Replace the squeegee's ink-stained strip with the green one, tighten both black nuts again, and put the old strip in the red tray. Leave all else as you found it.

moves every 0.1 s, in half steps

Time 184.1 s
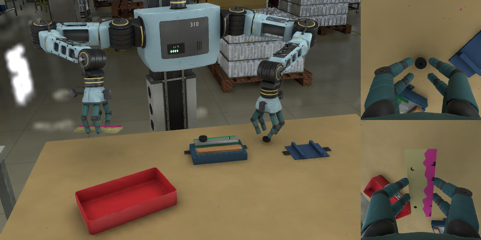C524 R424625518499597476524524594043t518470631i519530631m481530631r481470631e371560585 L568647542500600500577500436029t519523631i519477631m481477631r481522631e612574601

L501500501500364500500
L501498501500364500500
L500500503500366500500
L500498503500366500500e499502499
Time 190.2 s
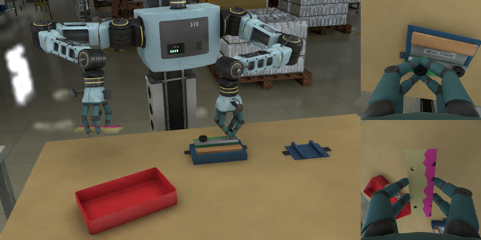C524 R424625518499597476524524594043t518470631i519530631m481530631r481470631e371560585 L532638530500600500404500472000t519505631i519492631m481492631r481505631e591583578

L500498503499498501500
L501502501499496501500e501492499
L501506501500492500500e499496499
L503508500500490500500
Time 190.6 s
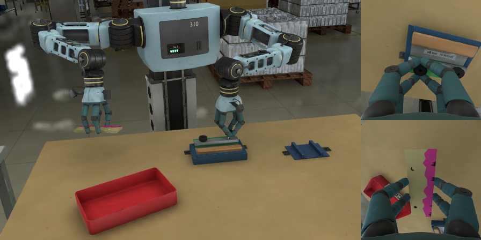C524 R424625518499597476524524594043t518470631i519530631m481530631r481470631e371560585 L532639529500600500405500469000t519505631i519492631m481492631r481505631e591582578

L501508501500490500500
L501508501499490501500
L500508503499492501500
L500506503500494500500
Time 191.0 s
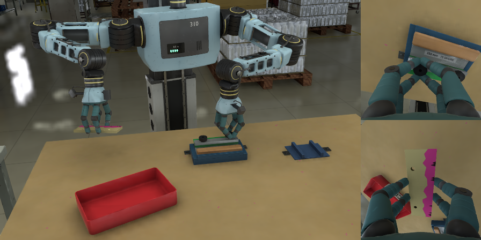C524 R424625518499597476524524594043t518470631i519530631m481530631r481470631e371560585 L532641529500600499407500463000t519505630i519492631m481492631r481505631e591583578

hold
hold
L501498501
Lm500514494
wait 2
L501498501499508501500
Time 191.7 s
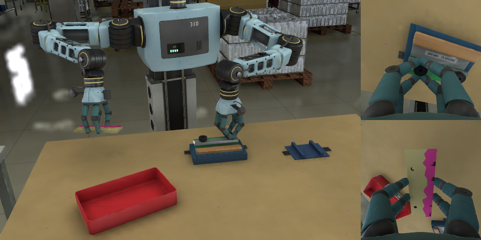C524 R424625518499597476524524594043t518470631i519530631m481530631r481470631e371560585 L532641529500600500407500463000t519504630i519494631m481492631r481505631e591584578

L501498501499524501500
L501498501499552501500
L501498501500590500500t499494497
L501498501500618500500e502484496
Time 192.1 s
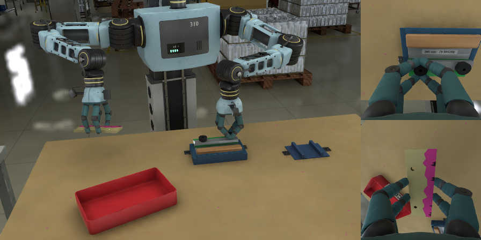C524 R424625518499597476524524594043t518470631i519530631m481530631r481470631e371560585 L532641529500600500400500499000t519504630i519494631m481492631r481505631e591583578

L501498501500632500500
L501498501499636501500
L501498501499636501500
L501498501499636501500e502482496
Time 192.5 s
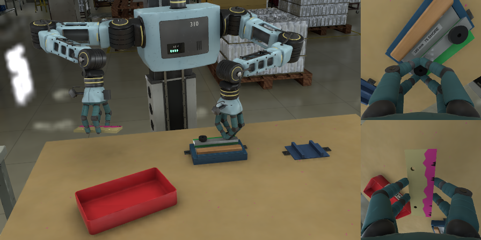C524 R424625518499597476524524594043t518470631i519530631m481530631r481470631e371560585 L532641529499600500431500572000t519504630i519494631m481492631r481505631e592581578

L501498501500636500500
L501498501500636500500
L501498501500636500500
L501498501501636501500e499486496
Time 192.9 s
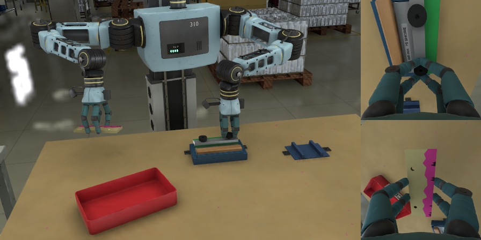C524 R424625518499597476524524594043t518470631i519530631m481530631r481470631e371560585 L532641529500600500507500600000t519504630i519494630m481493631r481505631e592578577

L501498501501638501500
L501498501501638501500
L501498501499638501500
L501498501499636501500e500488497
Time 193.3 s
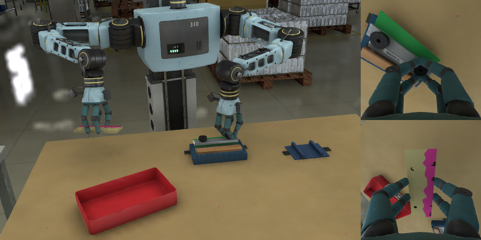C524 R424625518499597476524524594043t518470631i519530631m481530631r481470631e371560585 L532641529500600501579500562000t519504630i519494630m481493631r481505631e591576576

L500498503500636500500
L500498503500636500500
L500498503500636500500
L501498501500636500500e496488496
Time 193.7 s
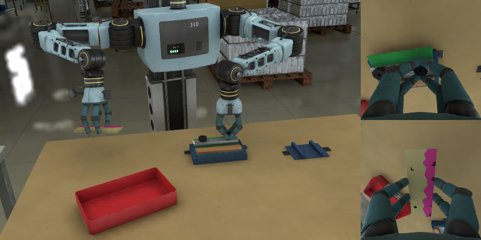C524 R424625518499597476524524594043t518470631i519530631m481530631r481470631e371561585 L532641529500600500599500484000t519504630i519494630m481492631r481505631e592575576

L501498501500636500500
L501498501501638499500
L500498503500638500500
L500498503500638500500e496490496
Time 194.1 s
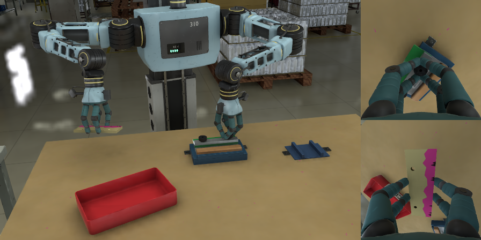C524 R424625518499597476524524594043t518470631i519530631m481530631r481470631e371560585 L532641529501600500555500416000t519504630i519494630m481492631r481505631e591573576

L501498501500636500500
L501498501500636500500
L501498501500636500500
L503498503500636500500e497492497
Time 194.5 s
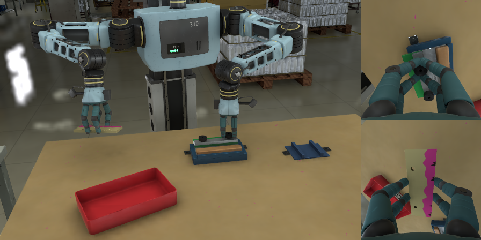C524 R424625518499597476524524594043t518470631i519530631m481530631r481470631e371560585 L532641529500600500475500403000t519504630i519494630m481492631r481505631e591572576

L503498503500636500500
L501498501500612500500
L500498503499568501500
hold
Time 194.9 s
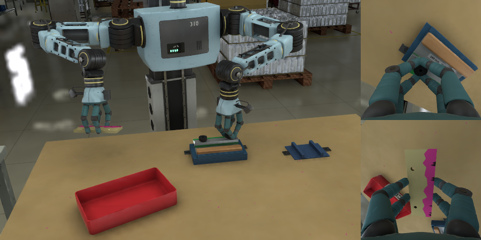C524 R424625518499597476524524594043t518470631i519530631m481530631r481470631e371560585 L532641529500600500425500434000t519504630i519494630m481492631r481505631e591571576

hold
hold
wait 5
L500496503500496500500t499496498i500510495m500511494r500488494
L500496503500490500500t499502500i500502498m500504497r500497497
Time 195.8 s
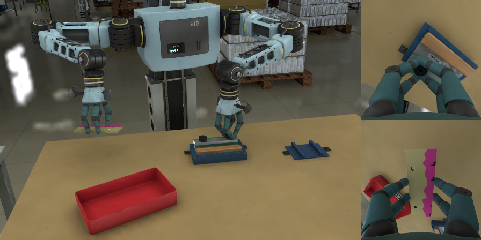C524 R424625518499597476524524594043t518470631i519530631m481530631r481470631e371560585 L532641529500600500425500434000t519504630i519494630m481492631r481505631e592571576

L501496501500462500500t499510501i500493500m500495499r500507499
L501498501500422500500t500511501i500490501m500492500r500511500e499498499
L501498501500386500500t500510501i500490501m500492501r500511501
L501498501500368500500t500508501i500491501r500510501
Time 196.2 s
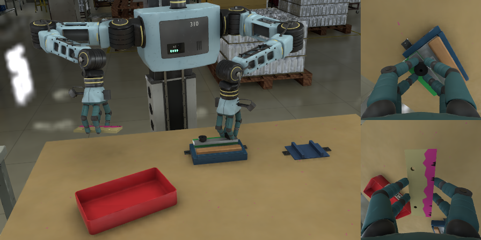C524 R424625518499597476524524594043t518470631i519530631m481530631r481470631e371560585 L532641529500600500455500410012t519515631i519486631m481486631r481513631e591571576

L501498501500364500500t500502500i500497500m500498500r500505500
L503500503500362500500r500501500e500502500
L501500504500362500500i500501500r500499500
L501498504500362500500t500499500r500498500
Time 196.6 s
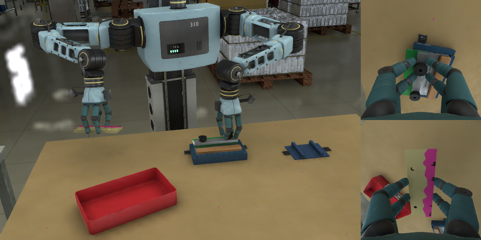C524 R424625518499597476524524594043t518470631i519530631m481530631r481470631e371560585 L532641529500600500537500407018t519517631i519483631m481484631r481517631e592572576

L500500503501364501500i500501500
L501500501501364501500
L501500501501362501500e497510500
L501500501500362500500
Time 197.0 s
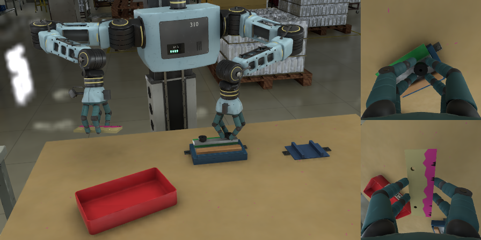C524 R424625518499597476524524594043t518470631i519530631m481530631r481470631e371560585 L532641529500600500593500464016t519516631i519484631m481484631r481516631e592574576

L501498501500362500500
L501498501500362500500e503506503
L501498504500362500500
L501500504500364500500
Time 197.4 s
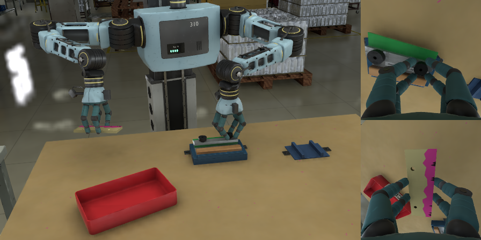C524 R424625518499597476524524594043t518470631i519530631m481530631r481470631e371560585 L532641529500600500589500546016t519516631i519484631m481484631r481516631e592575576

L501500504499364501500
L501500501499364501500e500512503
L501498501499362501500
L501498501501362501500
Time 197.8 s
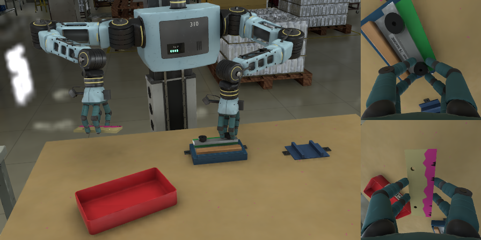C524 R424625518499597476524524594043t518470631i519530631m481530631r481470631e371560585 L532641529500600499526501597016t519516631i519484631m481484631r481516631e592577577

L501498501501362501500e499510501
L503500503500362500500
L501500504500364500500
L500500503500364500500e499510501
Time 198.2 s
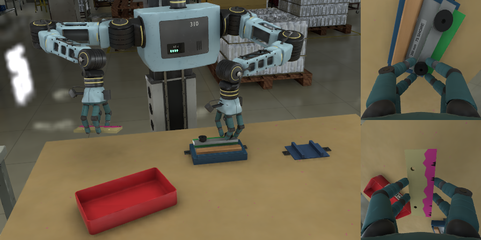C524 R424625518499597476524524594043t518470631i519530631m481530631r481470631e371560585 L532641529500600500445500584016t519516631i519484631m481484631r481516631e592580578

L501498501500362500500
L501498501500362500500
L500500503500362500500
L500500503500364500500
